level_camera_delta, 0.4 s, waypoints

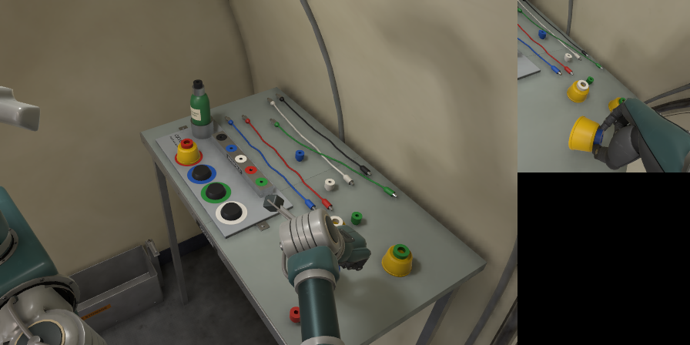R 142 717 524, -2 100 5, 76 -2 65, 14, tips 15 26 124, 15 65 125, 6 45 63, -10 42 56, -22 42 51. Base. Camera 794, 0 67 74, 100 0 0

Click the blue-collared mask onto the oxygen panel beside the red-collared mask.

R497497503472500475487t501511497i501489497m500500500r499499501l500500500 B500500500
